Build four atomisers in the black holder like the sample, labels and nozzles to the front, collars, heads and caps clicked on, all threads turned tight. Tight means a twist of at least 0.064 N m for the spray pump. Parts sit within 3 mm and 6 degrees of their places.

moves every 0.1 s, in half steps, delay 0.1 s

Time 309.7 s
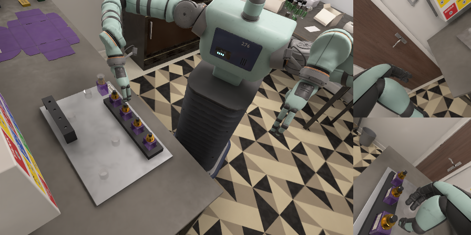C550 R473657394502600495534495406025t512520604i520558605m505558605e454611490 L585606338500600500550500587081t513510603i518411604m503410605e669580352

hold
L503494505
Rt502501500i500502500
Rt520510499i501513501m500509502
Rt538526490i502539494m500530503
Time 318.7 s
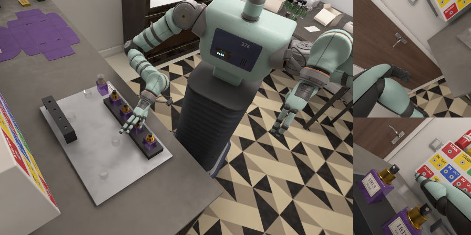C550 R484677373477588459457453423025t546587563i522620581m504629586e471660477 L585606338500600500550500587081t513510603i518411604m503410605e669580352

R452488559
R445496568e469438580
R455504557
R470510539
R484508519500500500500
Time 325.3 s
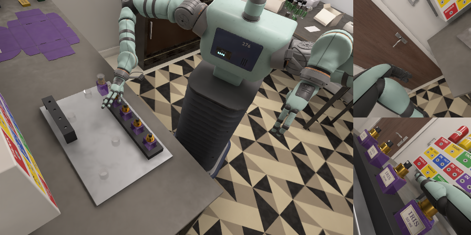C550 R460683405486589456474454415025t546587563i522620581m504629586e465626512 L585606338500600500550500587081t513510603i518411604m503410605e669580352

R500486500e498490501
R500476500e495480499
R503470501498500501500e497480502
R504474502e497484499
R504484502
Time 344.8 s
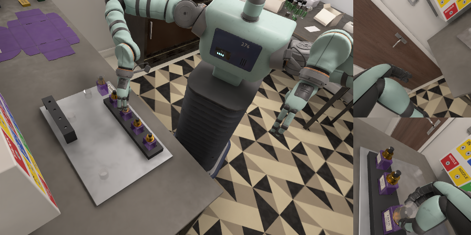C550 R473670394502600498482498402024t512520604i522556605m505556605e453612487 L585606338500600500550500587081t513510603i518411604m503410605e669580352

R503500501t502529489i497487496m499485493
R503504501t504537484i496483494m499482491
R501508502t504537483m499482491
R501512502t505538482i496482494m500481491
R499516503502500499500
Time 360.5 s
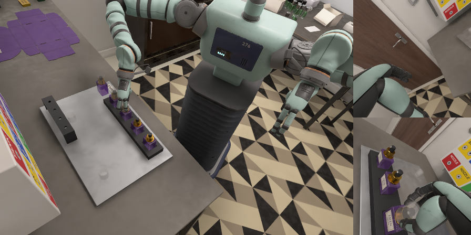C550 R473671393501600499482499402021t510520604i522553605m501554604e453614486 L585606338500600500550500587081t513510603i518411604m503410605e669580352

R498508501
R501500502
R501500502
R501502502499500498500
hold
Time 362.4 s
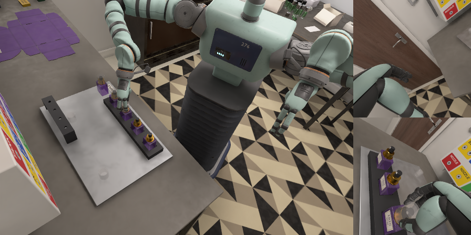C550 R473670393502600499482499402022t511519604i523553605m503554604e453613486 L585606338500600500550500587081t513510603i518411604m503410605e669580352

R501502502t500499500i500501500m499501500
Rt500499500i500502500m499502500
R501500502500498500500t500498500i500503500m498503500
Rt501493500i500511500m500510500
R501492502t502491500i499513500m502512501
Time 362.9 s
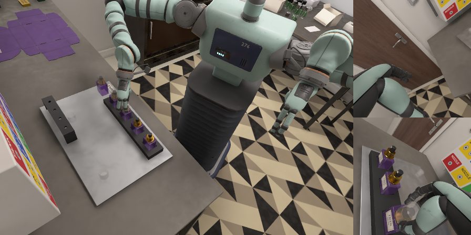C550 R473671393502600499483500401030t510515604i522557605m500558605e453613486 L585606338500600500550500587081t513510603i518411604m503410605e669580352

R501472502500502500500t502494500i498510500
R503454501500504500500t501498500m504505500
R501456495
R499468482m503501500
R494482455t501501500
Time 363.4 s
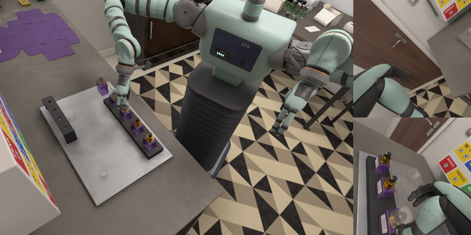C550 R473663392502600499482500402048t512509604i520569605m504569605e452609485 L585606338500600500550500587081t513510603i518411604m503410605e669580352

R491496426m501500500
R486506403
R484512393499500503500
R485516390
R485518390500500504500
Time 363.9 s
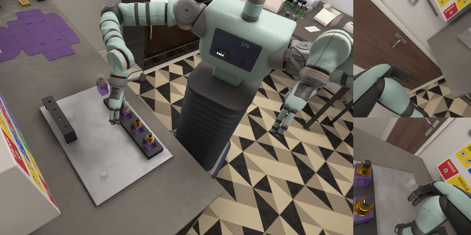C550 R469664368502600500482500402047t513510604i520569605m505569605e453622460 L585606338500600500550500587081t513510603i518411604m503410605e669580352

R485522390
R485524390
R484524393498502504500
R485524402
R490520425
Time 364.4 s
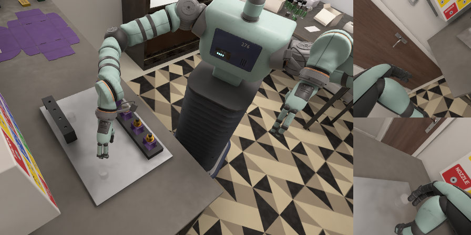C550 R465671338501600501482501402047t513510604i520569605m505569605e464628432 L585606338500600500550500587081t513510603i518411604m503410605e670580352

R492512449
R496504474
hold
R499498503
hold
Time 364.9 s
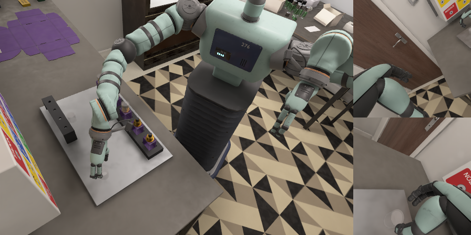C550 R463674328500600500481500402047t513510604i520569605m505569605e469628425 L585606338500600500550500587081t513510603i518411604m503410605e670580352

hold
hold
R499506503500510500500
R500516504500522500500
R500526504500524500500
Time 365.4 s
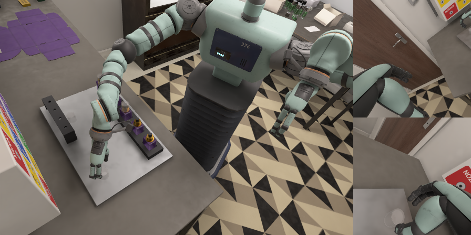C550 R463676329500600500474500404047t513510604i520569605m505569605e470629425 L585606338500600500550500587081t513510603i518411604m503410605e670580352

R500532504500518500500
R500536504500510500500
R501534502
R501520502
hold
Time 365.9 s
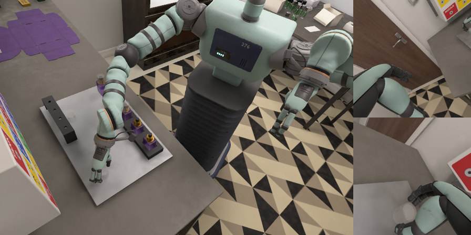C550 R463685329500600500465500406047t513510604i520569605m505569605e472633424 L585606338500600500550500587081t513510603i518411604m503410605e670580352

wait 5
R500496504
hold
hold
hold
Rt500505500i500495500m500495500
R501496502
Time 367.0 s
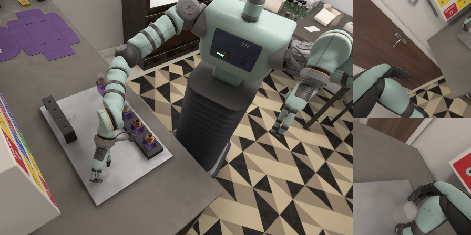C550 R463685329500600500465500406047t513510604i520569605m505569605e472633425 L585606338500600500550500587081t513510603i518411604m503410605e670580352

Rt500505500i500495500m500495500
Rt500504500i500495500m500495500
Rt500504500i500495500m500495500
Ri500495500m500495500
Rt500504500i500495500m500495500
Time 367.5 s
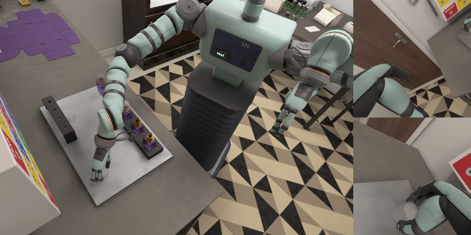C550 R463685329500600500465500406032t513517604i520561605m505561605e472633425 L585606338500600500550500587081t513510603i518411604m503410605e670580352

Ri500495500m500495500
Rt500499500i500495500m500499500
Rt500503499i499499499m500499499
Rt500510498i499498499m500497498
Rt501517497i499496499m500494498
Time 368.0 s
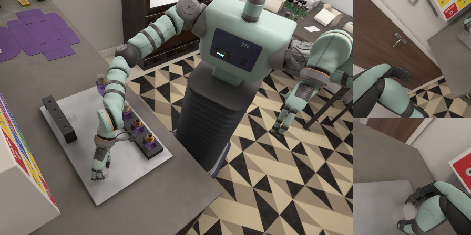C550 R463685329500600500465500406028t513517604i520557605m505558605e472633425 L585606338500600500550500587081t513510603i518411604m503410605e670580352

R499486503t501515497i499494499
R499466503t501514497i499492498m499492498
R509456511m499491497
R527462526
R549462543
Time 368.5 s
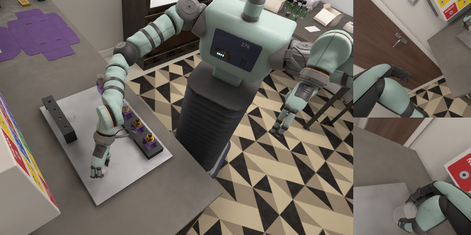C550 R464680329500600500465500406025t513520604i520557605m505557605e470631426 L585606338500600500550500587081t513510603i518411604m503410605e670580352

R567452560e466486541
R580442571500500500500e466478541
R585440575
R586442577
R588446576
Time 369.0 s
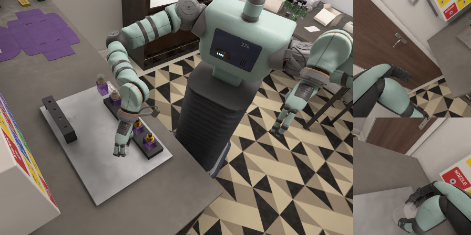C550 R484665347499600499465499406025t513519604i520557605m505557605e461626438 L585606338500600500550500587081t513510603i518411604m503410605e670580352

R578462567
R561486554
R540508535
R518524517
R504522507
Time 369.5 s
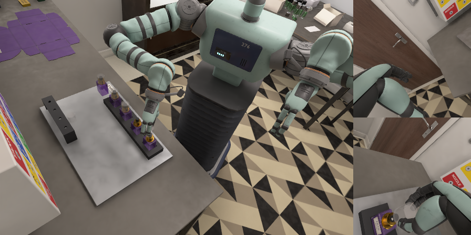C550 R500661361499600500465500406025t513519604i520557605m505557605e460625440 L585606338500600500550500587081t513510603i518411604m503410605e669580352

R501510502
hold
hold
hold
hold
R500498500
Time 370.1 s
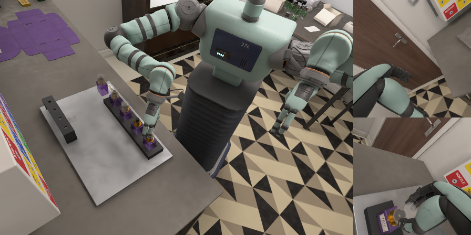C550 R500664361500600500465500406025t513519604i520557605m505557605e460626440 L585606338500600500550500587081t513510603i518411604m503410605e670580352

R500500500499500498500
R500504500
R499508503
R499508503
R501508502
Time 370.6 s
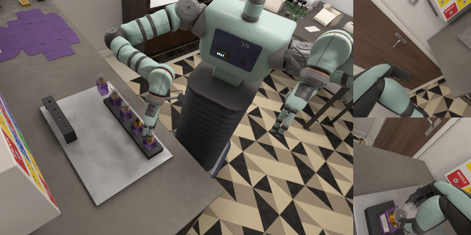C550 R500666361500600500465500406025t513519604i520557605m505557605e460627440 L585606338500600500550500587081t513510603i518411604m503410605e670580352

R501508502
R501508502
R499508503
hold
hold
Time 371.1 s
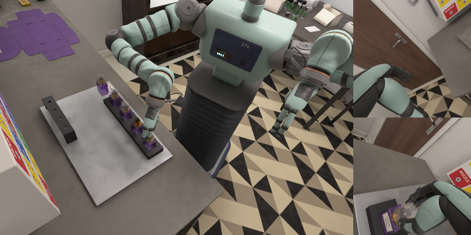C550 R500668361500600500465500406025t513519604i520557605m505557605e460629441 L585606338500600500550500587081t513510603i518411604m503410605e670580352

Rt500515496
R501500502t501526491i499487496m500487495
R501506502t503536484i498482494m500482492
R501510502
R499512503t504536484i497482494m499480492
R499516503
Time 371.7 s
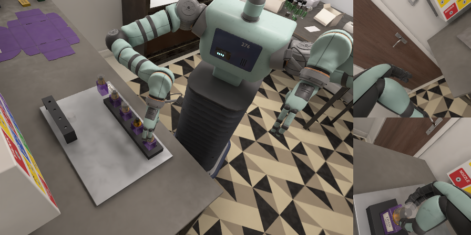C550 R500669361500600499465500406023t512521604i521556605m507557605e461630441 L585606338500600500550500587081t513510603i518411604m503410605e669580352

R499520503
R499524503
R499526503
R499526503
R498498501502500499500
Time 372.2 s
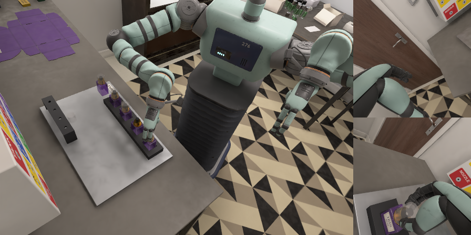C550 R500670360500600499465499406023t511520604i521555605m507557605e461630441 L585606339500600500550500587081t513510603i518411604m503410605e669580352

L497498499
R498500501500500500500
R500500504
Rt506537483m498481492
hold
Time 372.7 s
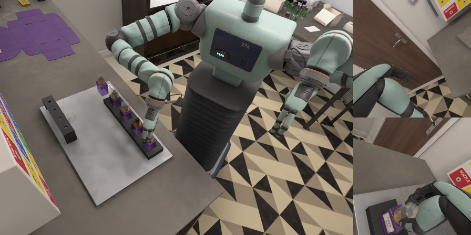C550 R500669360500600499465499406023t511520604i521555605m507557605e461630441 L585606338500600500550500587081t513510603i518411604m503410605e670580352

hold
hold
R500500504t502520494i498491497m498490496
Rt499500500i500499500m500499500
R499500503500498500500t500499500i500501500m500501500
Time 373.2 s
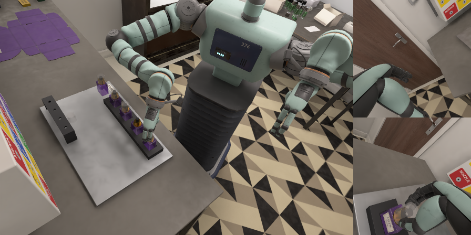C550 R500669360500600499465499406024t512519604i520555605m506557605e461630441 L585606338500600500550500587081t513510603i518411604m503410605e670580352

R499500503t500499500i500502500m501502500
Rt500499500i500502500m501502500
R499498503500498500500t500498500i500503500m500503500
Rt501493500i500508500m500507500
R501494502t501491500i500511500m499510500
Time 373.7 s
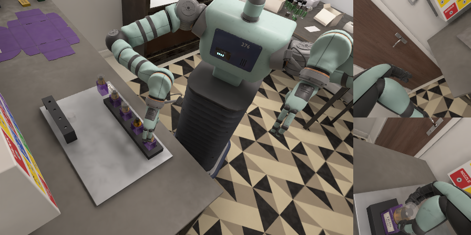C550 R500670361500600499467499406031t512516605i521559605m507561606e460630441 L585606338500600500550500587081t513510603i518411604m503410605e670580352

R502474503500502500500t501494500
R499456503i499505500m499504500
R487460506
R471476513501498502500
R439490523502490503500t500501500
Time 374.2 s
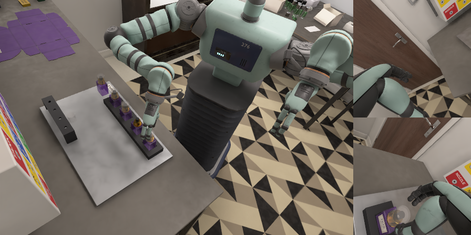C550 R498663361500600499466499406048t513509605i520569605m506569606e458625443 L585606338500600500550500587081t513510603i518411604m503410605e670580352

R414498531502482503500
R396504537502470508500
R391510540502456511500
R391512540501446513500
R391514540500442516500
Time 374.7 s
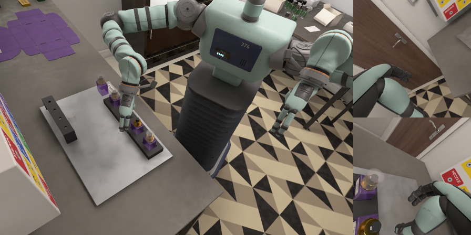C550 R475664369495600501489500401047t513510605i520569605m506569606e453621461 L585606338500600500550500587081t513510603i518411604m503410605e670580352

R393516539499440517500
R393518539496438516500
R393518539495442515500
R393520539495448515500
R394520538496458512500
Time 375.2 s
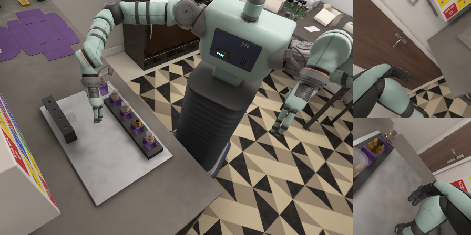C550 R442669380482598490546500411047t513510605i520569605m506569606e452620475 L585606338500600500550500587081t513510603i518411604m503410605e670580352

R402520536495470508500
R424516529499482505500
R450510518500490504500
R477504509
hold
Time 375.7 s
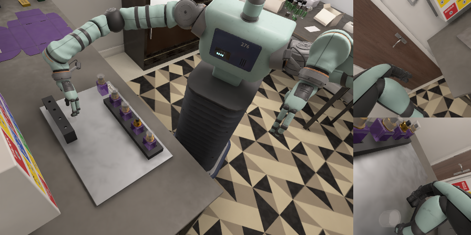C550 R420674387480597484564500423047t513510605i520569605m506569606e453625470 L585606338500600500550500587081t513510603i518411604m503410605e670580352

hold
hold
hold
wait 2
R502496499
hold
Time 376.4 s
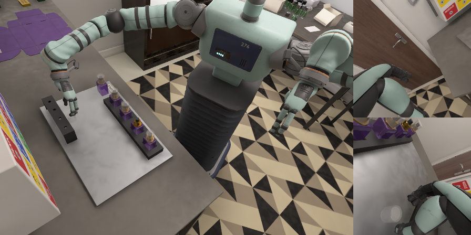C550 R420674387480597484564501423047t513510605i520569605m506569606e453625470 L585606338500600500550500587081t513510603i518411604m503410605e670580352

hold
hold
R503518501
R503540501
R501546502497500499500
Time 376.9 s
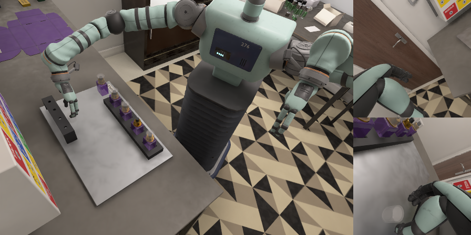C550 R420679387480597484564501423047t513510605i520569605m506569606e454628469 L585606338500600500550500587081t513510603i518411604m503410605e670580352

R501540502
R501522502
hold
hold
hold
hold
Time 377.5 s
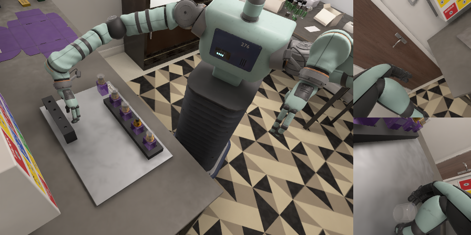C550 R420685387480597483564500423047t513510605i520569605m506569606e455631468 L585606338500600500550500587081t513510603i518411604m503410605e670580352

Rt500503500i500497500m500497500
Rt500505500i500495500m500495500
Rm500494500
Rt500505500i500495500m500494500
Rt500504500i500495500m500494500
Rt500504500i500495500m500494500
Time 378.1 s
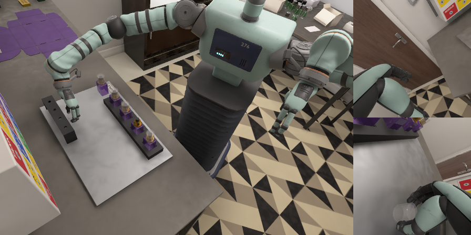C550 R420685387480596483564500423033t513516605i520562605m506561606e455631468 L585606338500600500550500587081t513510603i518411604m503410605e670580352

Rt500504500i500495500m500494500
Rt500505500i500495500m500494500
Rt500500499i500495500m500499500
Rt500503499i500499500m499497499
Rt501510498i500497499m499495498
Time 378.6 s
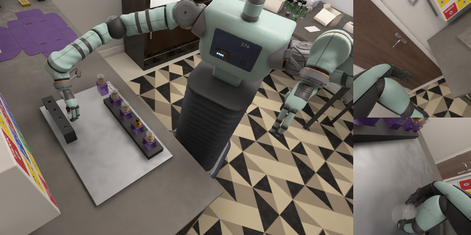C550 R420685387480596483564500423028t513517605i520557606m506557606e455631468 L585606338500600500550500587081t513510603i518411604m503410605e670580352

Rt501516497i499495498m499493497
R503492501
R503476501m500493497
R507458500t500511498m500494498
R529460499
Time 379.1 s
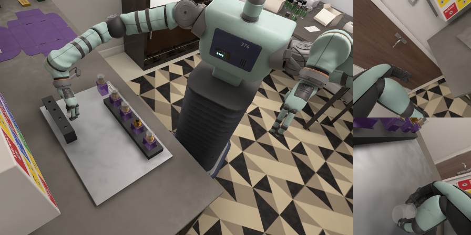C550 R420681387480596483563500423025t513519605i520557605m505556605e454629470 L585606338500600500550500587081t513510603i518411604m503410605e670580352

R555470495
R584466489t500512497
R607456487t500514497m500493498
R620452486t500515496i499494498
R623450484t501516496i499493498m500492497
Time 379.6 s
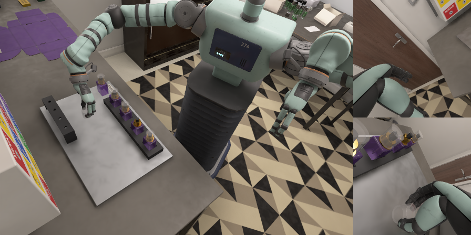C550 R440672384479596483563500423025t513519604i520557605m505556606e453624477 L585606338500600500550500587081t513510603i518411604m503410605e670580352

R623450484
R622452485
R623456484
R621464483
R601482486
